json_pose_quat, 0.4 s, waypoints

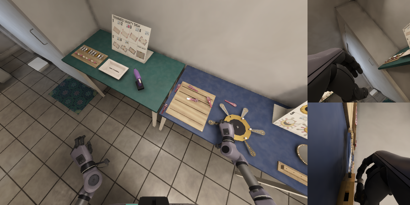R 387 -543 24, 48 -71 -51, 88 39 29, 0, tips 13 36 107, 22 56 109, 5 45 62, -12 43 56, -28 40 51. L 261 400 144, 63 44 -64, -53 -37 -77, 34, tips 15 -22 125, 23 -72 125, 5 -72 125, -11 -40 66, -27 -38 59. Base. Head 0 66. Camera 220 0 786, 41 0 -91, 0 -100 0
{"right": {"position": [0.387, -0.543, 0.024], "rotation": [0.473, 0.532, 0.685, -0.154], "gripper": 0.000, "thumb": [0.013, 0.036, 0.107], "index": [0.022, 0.056, 0.109], "middle": [0.005, 0.045, 0.062], "ring": [-0.012, 0.043, 0.056], "little": [-0.028, 0.040, 0.051]}, "left": {"position": [0.261, 0.400, 0.144], "rotation": [0.376, -0.804, 0.418, -0.194], "gripper": 0.034, "thumb": [0.015, -0.022, 0.125], "index": [0.023, -0.072, 0.125], "middle": [0.005, -0.072, 0.125], "ring": [-0.011, -0.040, 0.066], "little": [-0.027, -0.038, 0.059]}, "base": [0.000, 0.000, 0.000], "head": [0.001, 1.150]}

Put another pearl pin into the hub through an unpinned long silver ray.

{"right": {"position": [0.387, -0.544, 0.022], "rotation": [0.473, 0.531, 0.685, -0.157], "gripper": 0.003, "thumb": [0.013, 0.033, 0.107], "index": [0.022, 0.060, 0.110], "ring": [-0.012, 0.042, 0.056], "little": [-0.027, 0.040, 0.051]}, "left": {"gripper": 0.035, "little": [-0.027, -0.038, 0.058]}}
